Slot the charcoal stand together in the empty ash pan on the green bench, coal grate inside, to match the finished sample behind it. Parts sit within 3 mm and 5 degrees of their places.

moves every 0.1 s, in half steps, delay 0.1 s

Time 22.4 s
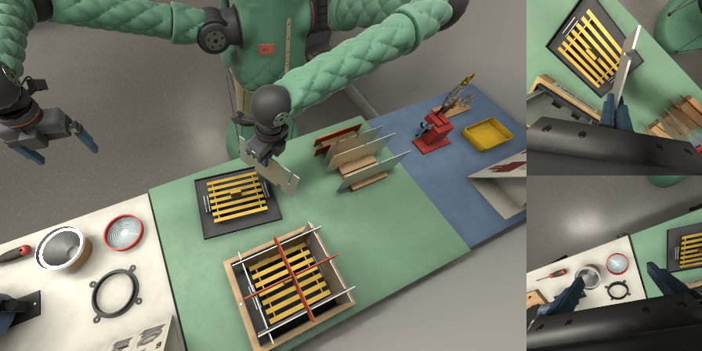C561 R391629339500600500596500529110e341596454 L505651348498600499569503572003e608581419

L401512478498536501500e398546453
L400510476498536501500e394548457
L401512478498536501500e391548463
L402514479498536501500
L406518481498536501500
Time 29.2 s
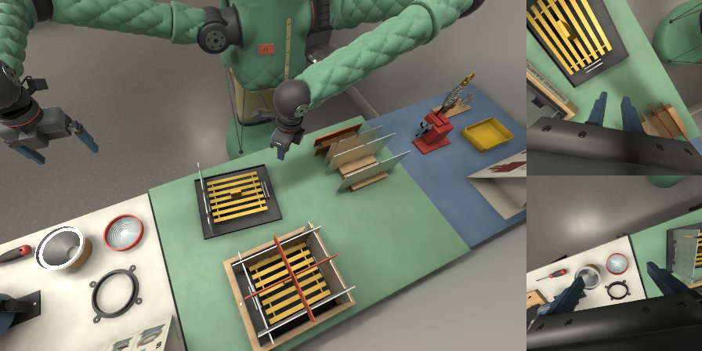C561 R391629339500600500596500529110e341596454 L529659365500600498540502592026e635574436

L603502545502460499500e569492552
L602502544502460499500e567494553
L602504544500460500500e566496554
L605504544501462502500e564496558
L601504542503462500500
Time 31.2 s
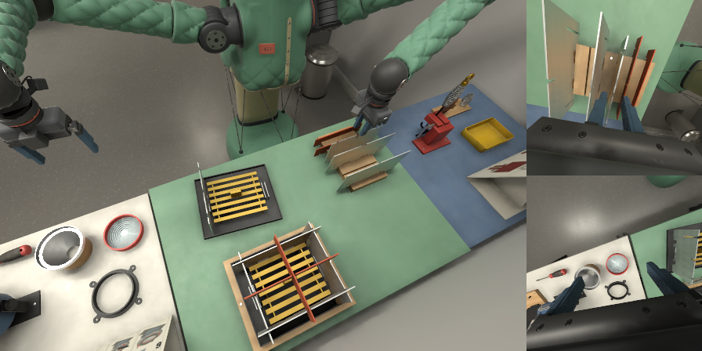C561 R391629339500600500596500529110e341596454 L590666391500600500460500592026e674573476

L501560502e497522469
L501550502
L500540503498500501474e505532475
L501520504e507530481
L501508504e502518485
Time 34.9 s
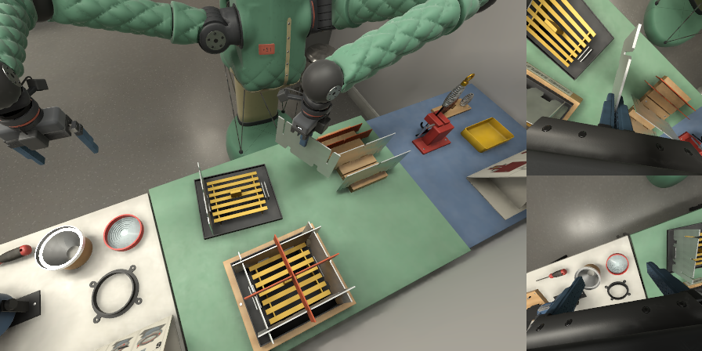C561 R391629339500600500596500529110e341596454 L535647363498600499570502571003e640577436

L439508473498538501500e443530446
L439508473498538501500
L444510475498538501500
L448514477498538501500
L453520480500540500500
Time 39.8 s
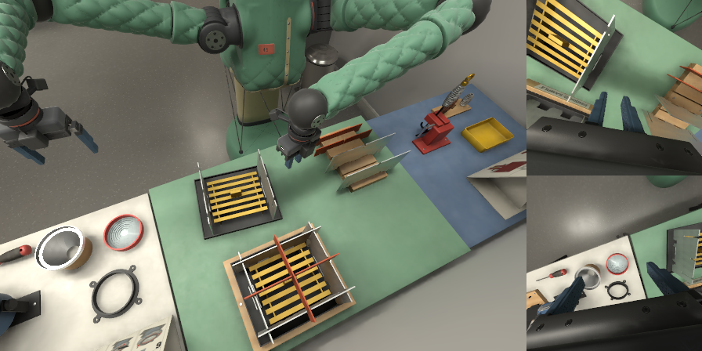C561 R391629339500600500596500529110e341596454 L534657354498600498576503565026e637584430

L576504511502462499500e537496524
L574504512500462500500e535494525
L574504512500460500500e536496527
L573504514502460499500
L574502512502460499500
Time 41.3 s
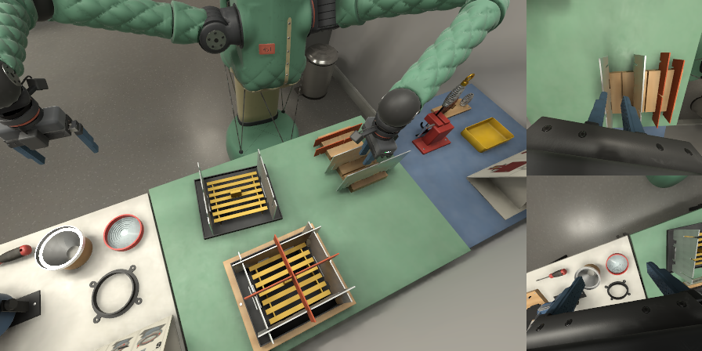C561 R391629339500600500596500529110e341596454 L591663362500600500480500598026e668580460

L567502510500464500500
L553502509502472499500
L535500507502482499500
L517498504500492500500
hold
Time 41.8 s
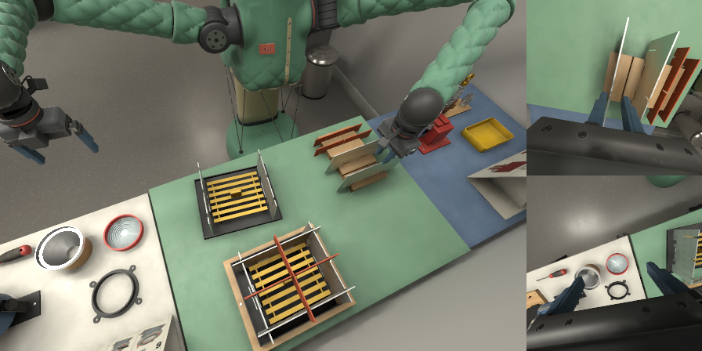C561 R391629339500600500596500529110e341596454 L603663364500600500459500591026e673581466

hold
hold
L501518502
L501538502
L501556502e495522473
L500558503
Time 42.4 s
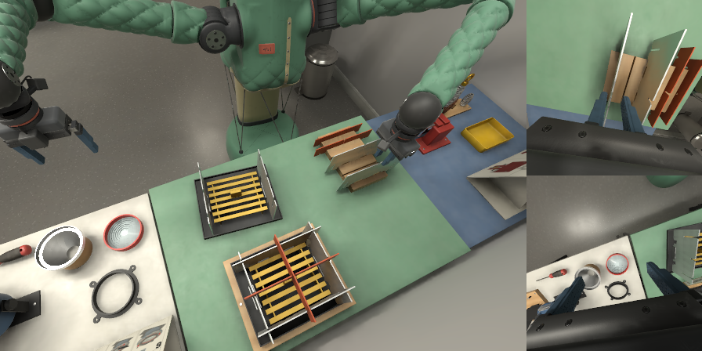C561 R391629339500600500596500529110e341596454 L603669364500600500459500591026e674583464

L500550503
L500540503499500498474
L501522504
hold
hold
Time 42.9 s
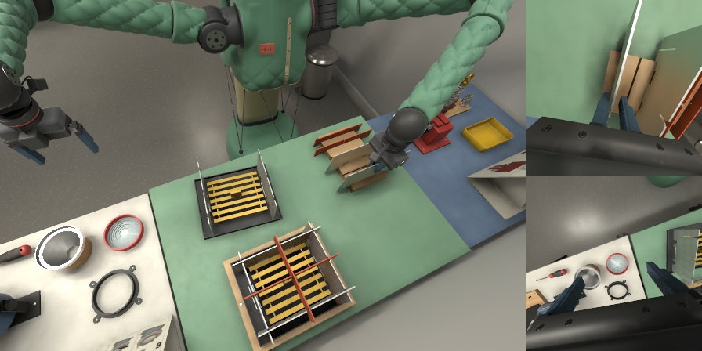C561 R391629339500600500596500529110e341596454 L603680364501600500459500591002e674587462

L501498502
hold
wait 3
L501474502
L498446501e490482501
L490410498e481468503
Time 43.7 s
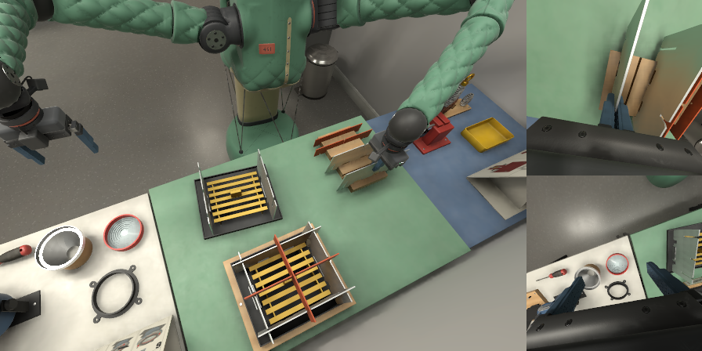C561 R391629339500600500596500529110e341596454 L603677364501600500459500591003e674585463

L476388494e472460498
L453392485e458464479
L429406477498502501500e443466459
L409438468500504500500e430474441
L399458463500504500500e421480431
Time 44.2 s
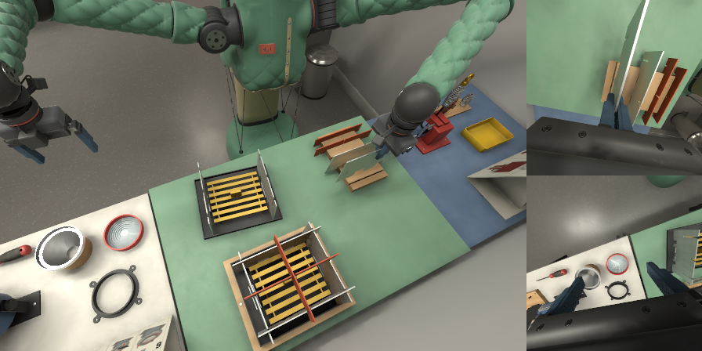C561 R391629339500600500596500529110e341596454 L591654360501600500460500592003e663575459

L395472464500504500500e419488428
L392472464498504501500e416492428
L393474466498504501500e413496430
L393476466498504501500e408498431
L393478466500504500500e407502433
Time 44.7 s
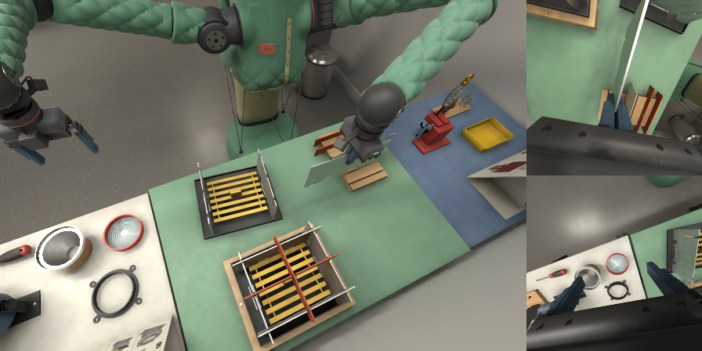C561 R391629339500600500596500529110e341596454 L563648349501600500463500593003e643571443

L391476463500506500500e401506432
L391476463e398510435
L392476464498504501500e398512440
L392476464498504501500e395514443
L393476466498506501500e389518446
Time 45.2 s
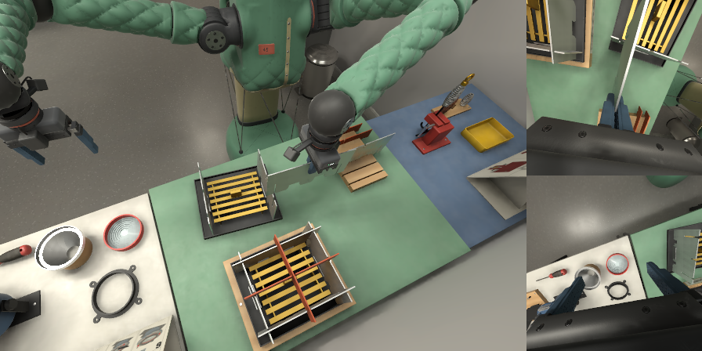C561 R391629339500600500596500529110e341596454 L535644339500600501467500594002e619571429

L396476466e389522448
L392476464500504500500e382528449
L393474463497504500500e380530453
L395480464497504500500e377536459
L407502469498504501500e386542461
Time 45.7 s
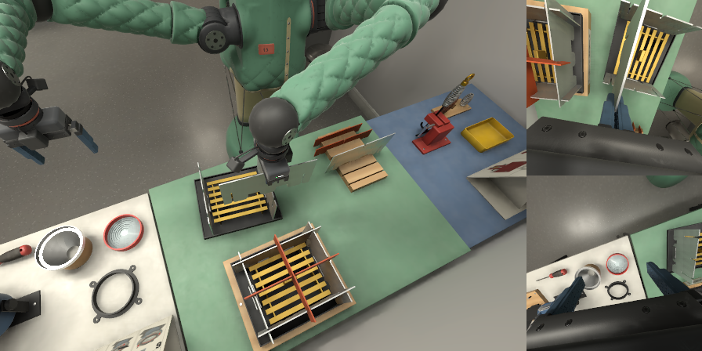C561 R391629339500600500596500529110e341596454 L506639328501600500471500596003e592575420

L426528476500504500500
L457542487
L486538496
L504520502
L505502503
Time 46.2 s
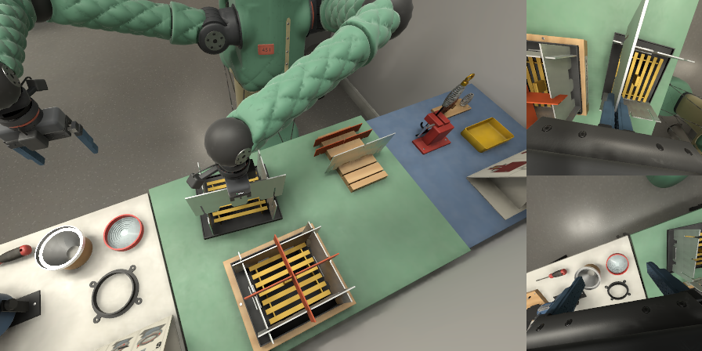C561 R391629339500600500596500529110e341595454 L493648323501600500473500596003e582581415

hold
hold
L500500503
L500506503
L500520503
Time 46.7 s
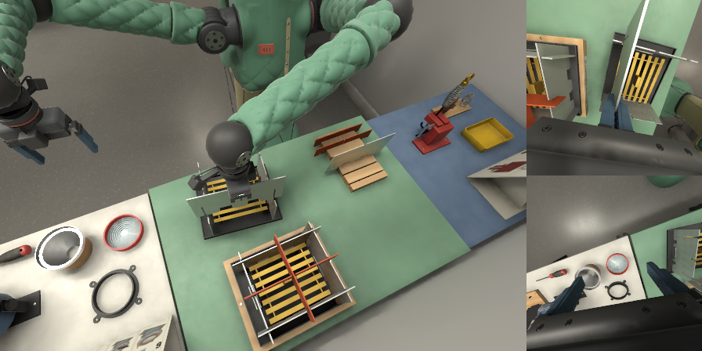C561 R391629339500600500596500529110e341596454 L493649323501600500473500596003e581582415

L501530502
L503538503
L501538504
L501538504
L501534502
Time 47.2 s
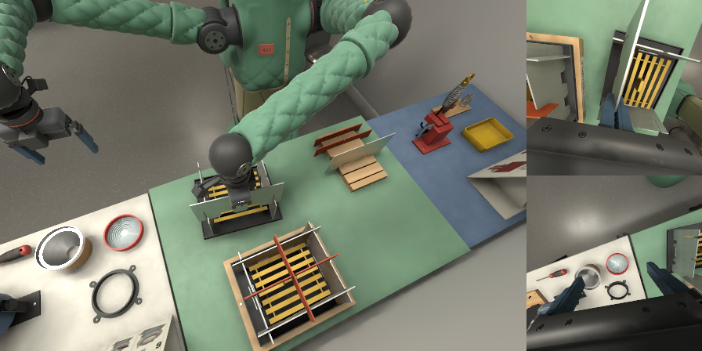C561 R391629339500600500596500529110e341596454 L493659323501600500473500596003e582586412

L503528503e480526486
L503522503
L501522504
L500528503
L498532501
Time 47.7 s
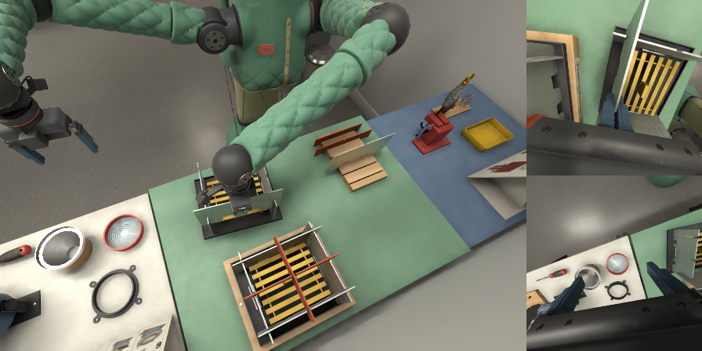C561 R391629339500600500596500529110e341596454 L492668323501600500473500596003e582590411

L500536503
L500536503
L501532502
L501520502
L500512503
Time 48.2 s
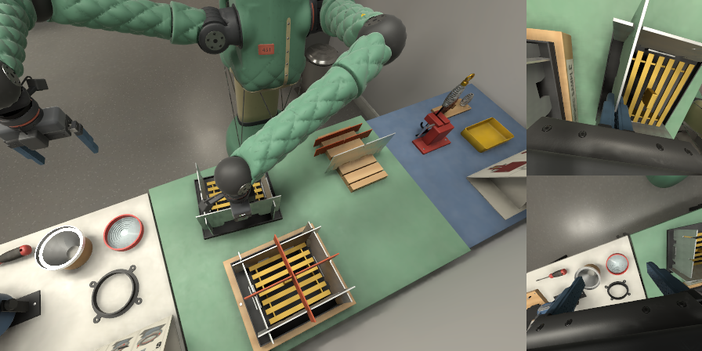C561 R391629339500600500596500529110e341596454 L492679323501600500472500596003e582595409

hold
hold
hold
L503498503500500500523
hold
hold
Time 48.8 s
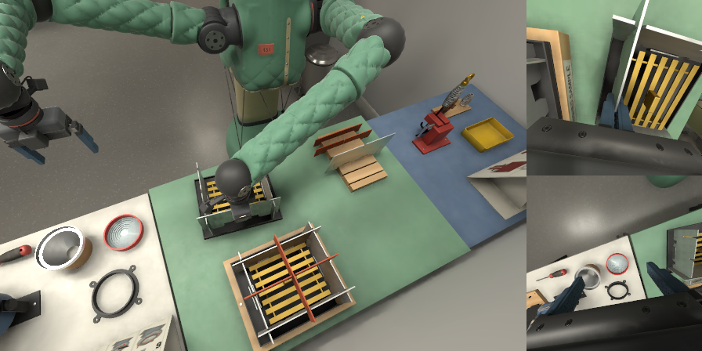C561 R391629339500600500596500529110e341596454 L492680323501600500472500596015e582595409

L500496503
hold
hold
L503496503
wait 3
L503474503
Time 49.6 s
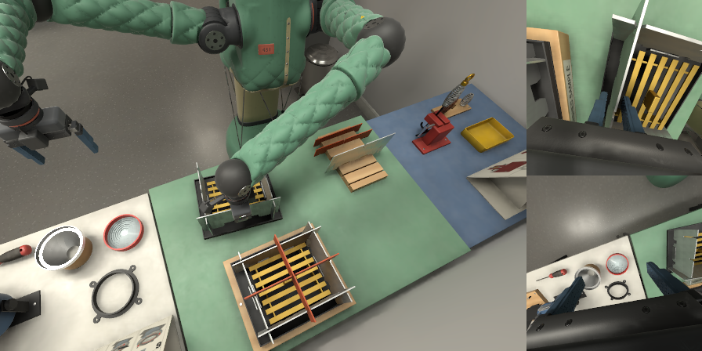C561 R391629339500600500596500529110e341596454 L492680323501600500472500596026e582595409

L504448505
L518424511e499474511
L535414522e516462518
L563424536500498500500e547458523
L582452545
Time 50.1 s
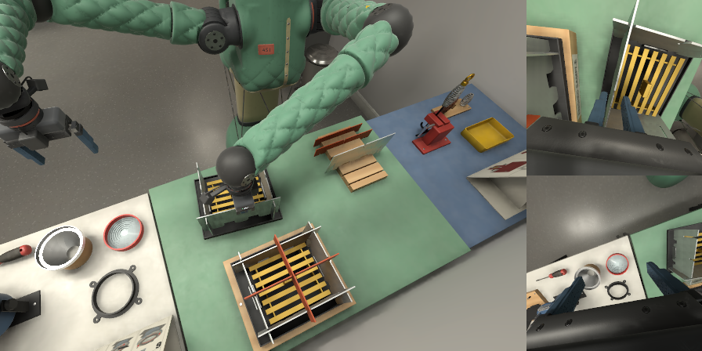C561 R391629339500600500596500529110e341596454 L497665326501600500472501596026e589584414

L596474552500496500500
L595490555
L597494556501496502500e584484530
L597494556503496500500e580484534
L598494558502496499500
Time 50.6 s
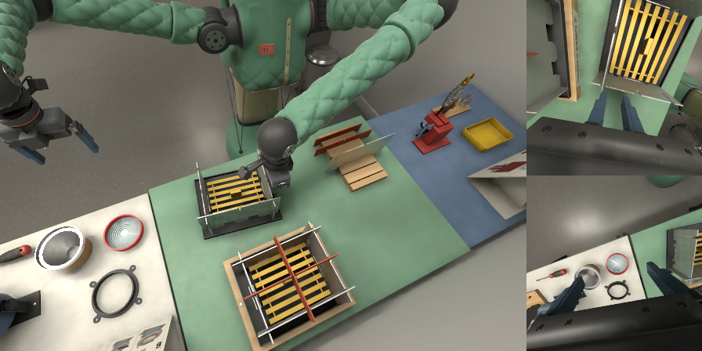C561 R391629339500600500596500529110e341596454 L521661339500600500470500595026e614575425

L598494558500496500500
L598496558500496500500
L600494556500496500500e576492545
L597494556503496500500e572494546
L597494556503496500500e575498549
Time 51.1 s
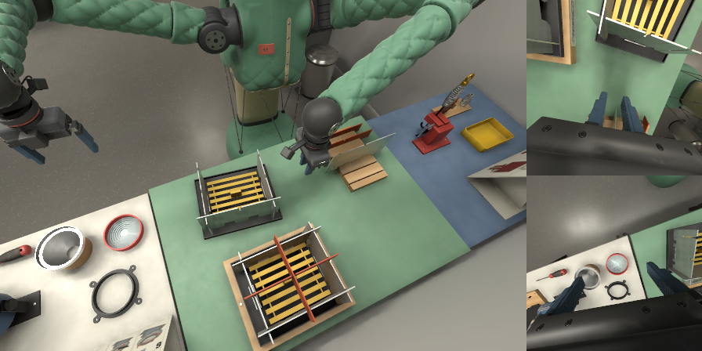C561 R391629339500600500596500529110e341596454 L546660354500600499466501594026e638571439

L598494555500496500500e574502552
L597494553500496500500e571504555
L597494556500496500500e571508557
L598494558502496499500e571510560
L597494556502496499500e569512562
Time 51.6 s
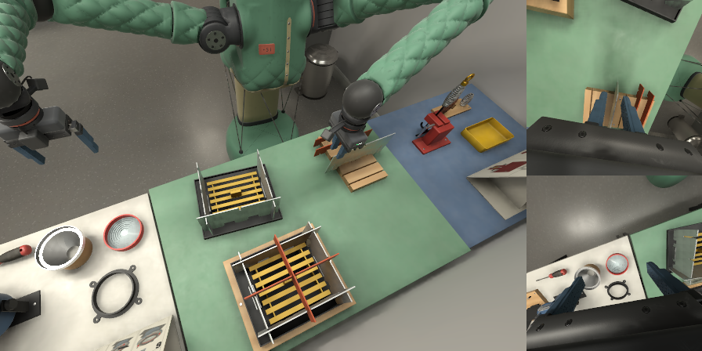C561 R391629339500600500596500529110e341596454 L571659368500600500463500593026e659571458

L595494555500496500500e565514563
L593500552500496500500e562516562
L582506548500496500500e552520553
L552516532e531520526
L527526516e513518499
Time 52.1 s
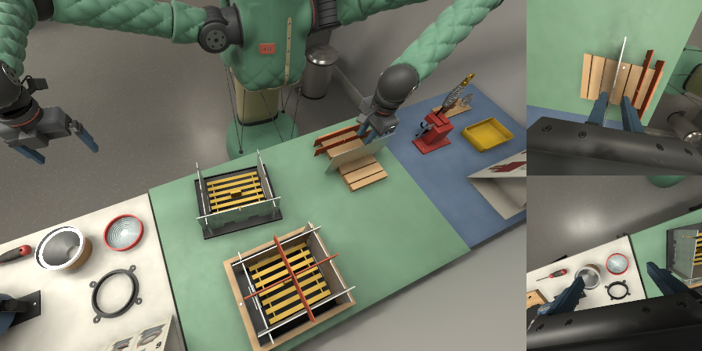C561 R391629339500600500596500529110e341596454 L593660381500600499460501591026e675575475

L507520505
hold
hold
hold
L503516503
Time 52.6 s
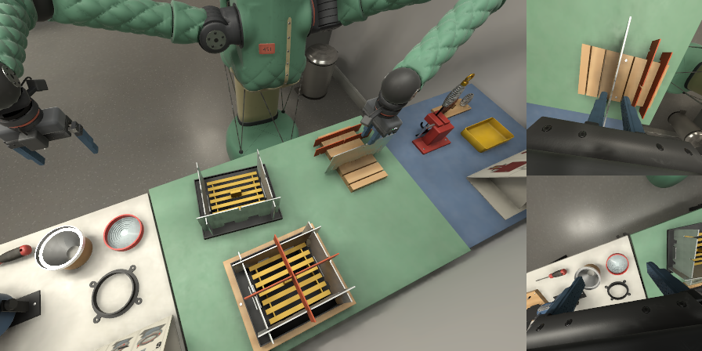C561 R391629339500600500596500529110e341596454 L595663382500600500460500591026e675576475

L503538503501498502500
L503556503
L501560502500500500500e495522470
L500552503e492516473
L498536504500500500474
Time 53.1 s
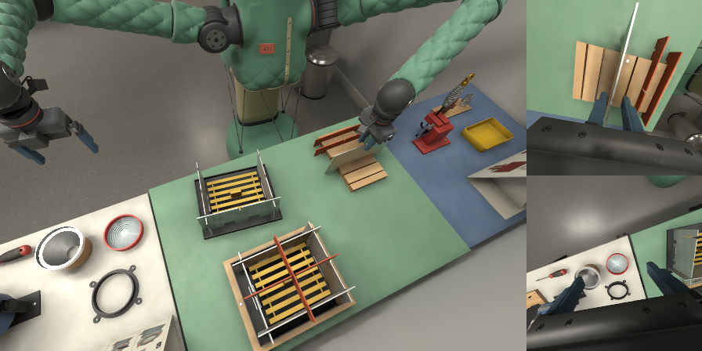C561 R391629339500600500596500529110e341596454 L595675382500600500459500591026e676580471

L501520504500500500500
hold
hold
hold
L500498503
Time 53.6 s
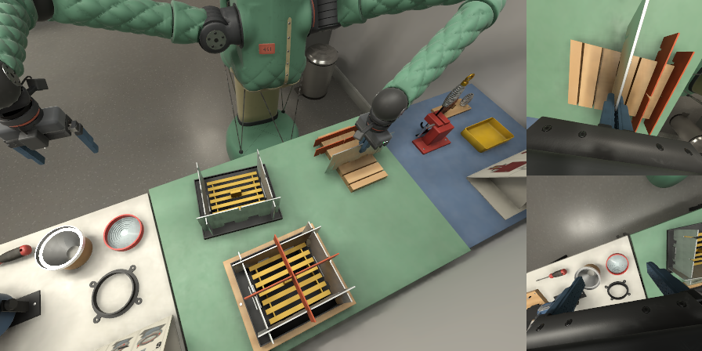C561 R391629339500600500596500529110e341596454 L595679382500600500459500591003e676581470

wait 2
L501474502
L500446503
L490412501e487472509
L476392500e474460504
L451394495e460456487
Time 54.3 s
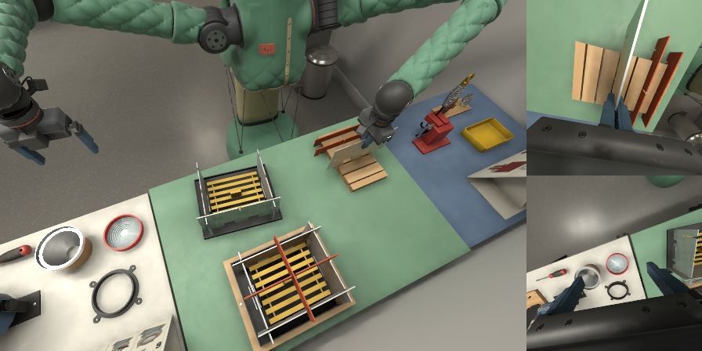C561 R391629339500600500596500529110e341596454 L594668382500600501459500591003e674576473

L429410488e447458467
L407436485500504500500e436464447
L395456483e426470437
L393470484498504501500e424478434
L389472482498504501500e417480432
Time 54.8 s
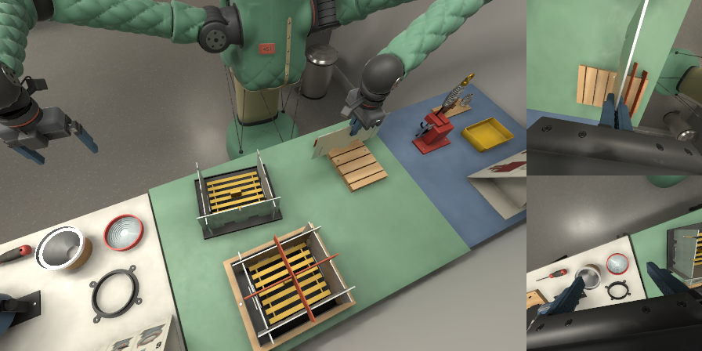C561 R391629339500600500596500529110e341596454 L572651378500600501461499592003e658566462

L391476484498504501500e415484433
L389478485500506500500e410486433
L388476484e408490434
L389476482500504500500e408492437
L389476485498504501500e406496441
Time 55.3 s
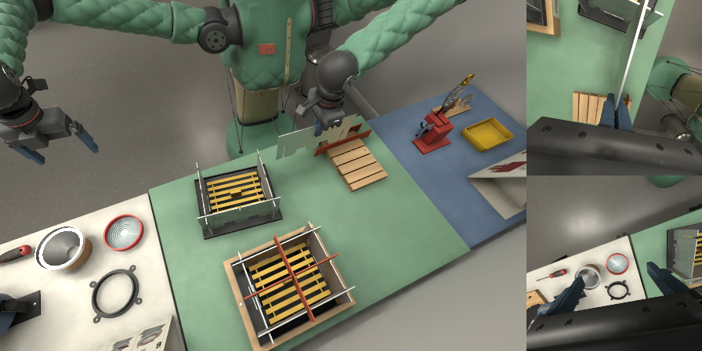C561 R391629339500600500596500529110e341596454 L542646373500600501464499593003e637561448

L392476485498506501500e405498445
L388476484e400500446
L389476482498504501500e396502447
L391476484498504501500e397506452
L391474484500506500500e396510453
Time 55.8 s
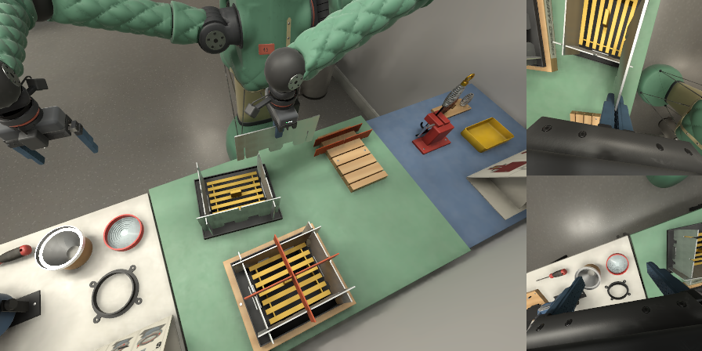C561 R391629339500600500596500529110e341596454 L513642367500600501468499595003e613559437

L391476484e392514456
L393480484498504501500e395518459
L406504486498504501500e405526461
L423528490
L458542494
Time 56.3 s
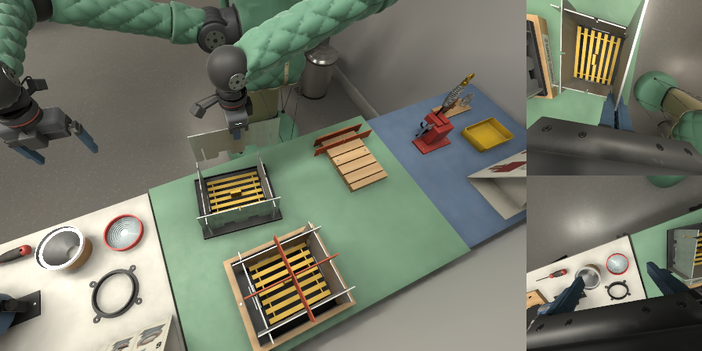C561 R391629339500600500596500529110e341595454 L486640363500600501472499596003e590562428

L486536499
L503520503
hold
hold
hold
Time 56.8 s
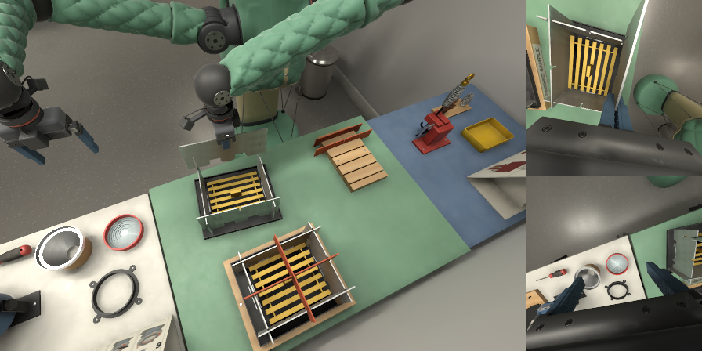C561 R391629339500600500596500529110e341595454 L482648362500600501472499596003e588564426

L501500502499502498500
L503510500
L503522500
L501530502
L503536503e484524482
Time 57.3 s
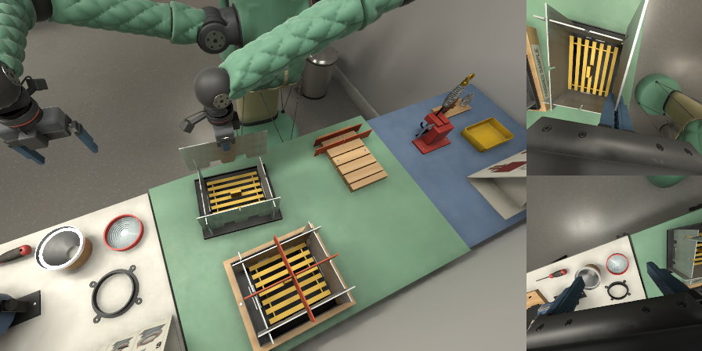C561 R391629339500600500596500529110e341595454 L482652362501600500473500596003e588566425

L501538504e484524482
L501536504e486526481
L501536504e486528481
L501530502e487526482
L501522502e486524483
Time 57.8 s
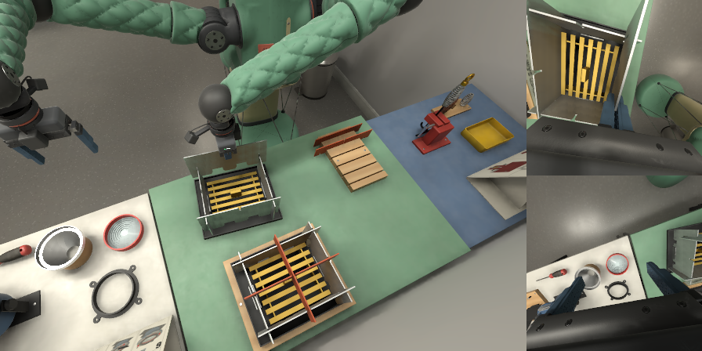C561 R391629339500600500596500529110e341596454 L482663362501600500473500596003e587570422

L503522503e486522483
L503528503
L503532503
L503536503
L500534503
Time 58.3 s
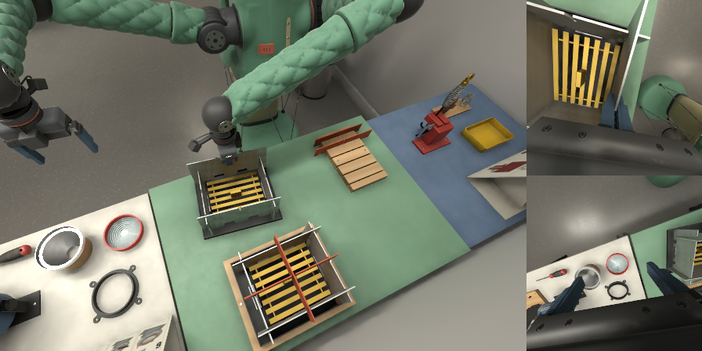C561 R391629339500600500596500529110e341595454 L482672362501600500473500596003e586574420

L500532503
L503522503
L503512503
L501502502
hold
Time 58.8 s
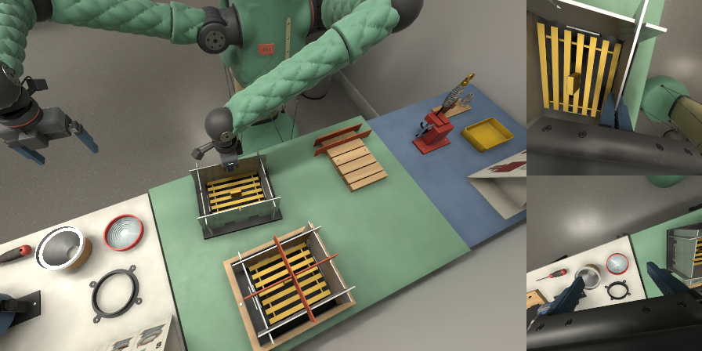C561 R391629339500600500596500529110e341595454 L482680362500600500473500596002e586577418

hold
hold
L500500503500500500523
L500498503
hold
hold
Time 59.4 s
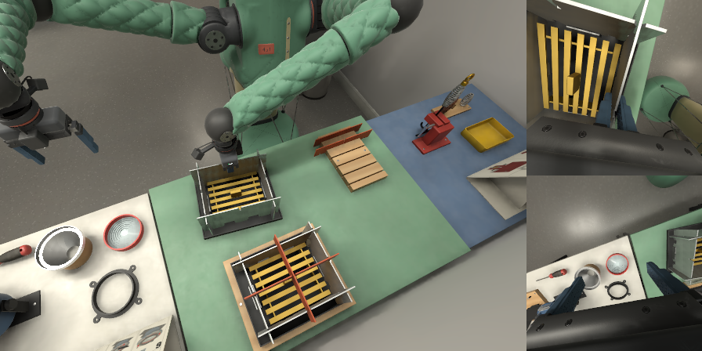C561 R391629339500600500596500529110e341595454 L482680362500600500473500596026e586577418

L503496503
hold
hold
hold
hold
L501474502
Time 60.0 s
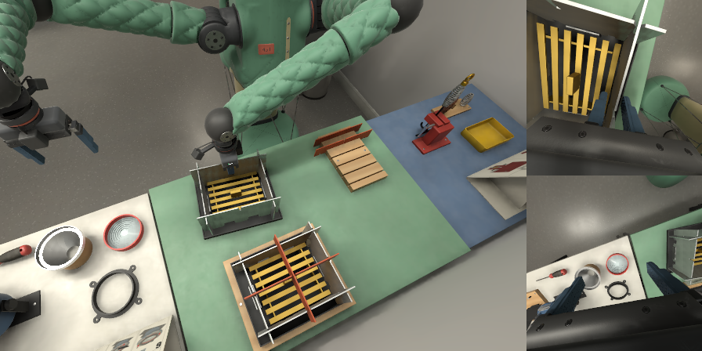C561 R391629339500600500596500529110e341595454 L482680362500600500473500596026e586577418

L505450503e495488507
L521426509
L539420517
L565434526
L587462533500498500500e569478527
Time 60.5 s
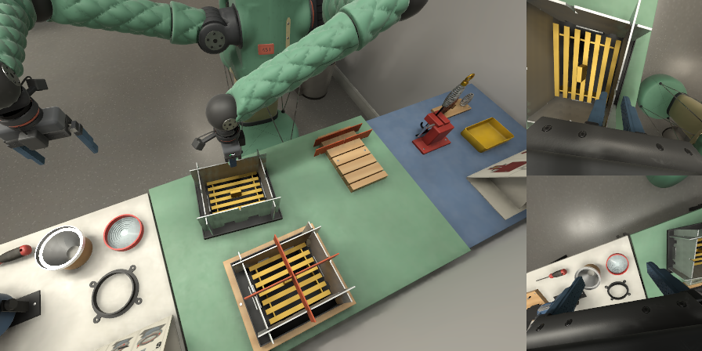C561 R391629339500600500596500529110e341595454 L487665364500600500473500596026e595568424

L600486535500496500500e577484528
L602500538500496500500e579490527
L604506540500496500500e580496528
L602506538500496500500e580498531
L604508540502496499500e579502532
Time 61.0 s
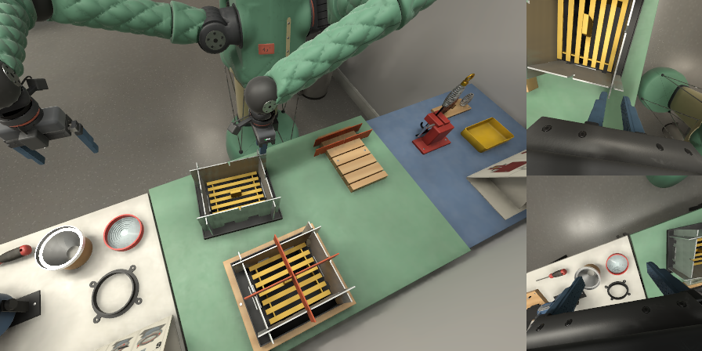C561 R391629339500600500596500529110e341596454 L512664373500600499470501595026e617563435

L604506540502496499500e580502534
L602506538500496500500e577504536
L601506537500496500500e577506539
L605506538500496500500e579510545
L605506538502496499500e578512546
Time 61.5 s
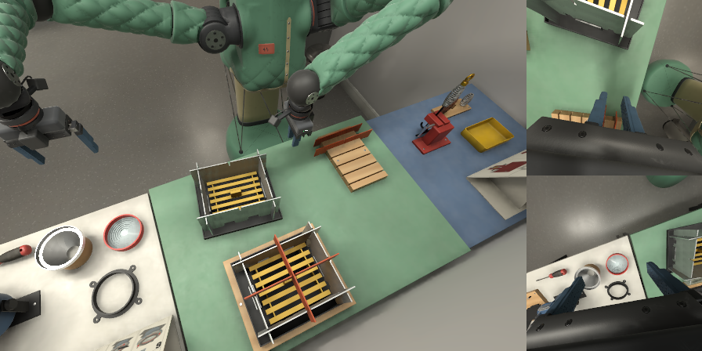C561 R391629339500600500596500529110e341596454 L539666383500600499466501594026e640563448

L605506538500496500500e576514551
L601506540500496500500e573516550
L601508540502494499500e573518553
L602508538e571520557
L604508537500496500500e572524562
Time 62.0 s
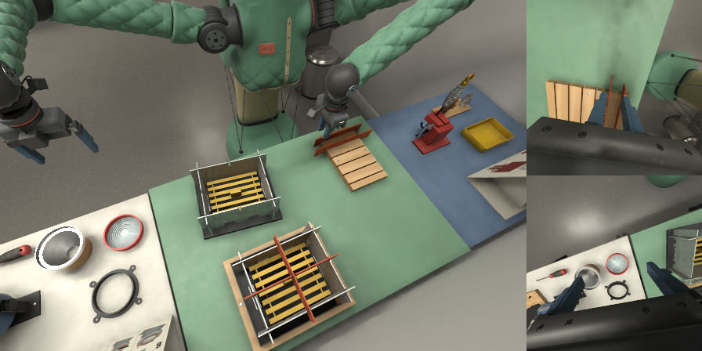C561 R391629339500600500596500529110e341596454 L565669393500600500462500593026e661566466

L598512537500496500500e567526558
L581534533e560542535
L561552524502498499500e559570510
L535554512e539564490
L515542505
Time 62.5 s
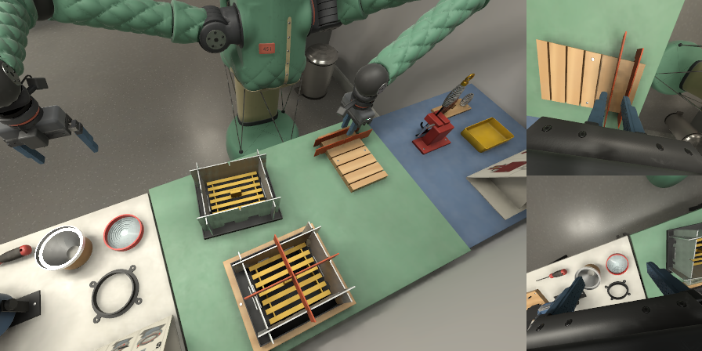C561 R391629339500600500596500529110e341596454 L586677400500600500460500592026e677578476

L501522504499500498500
hold
hold
hold
hold
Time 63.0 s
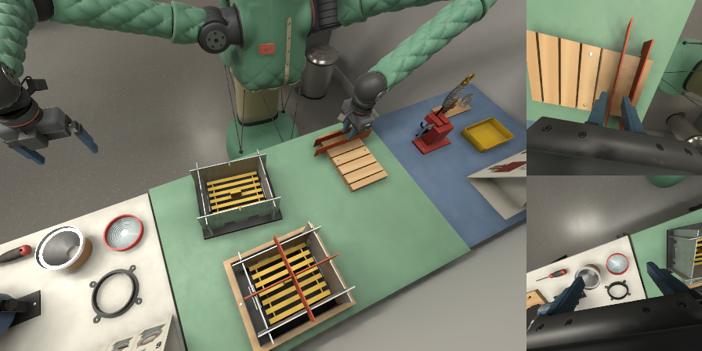C561 R391629339500600500596500529110e341596454 L586682401500600500460501592026e678579475

hold
L500498500
L500498500
hold
hold
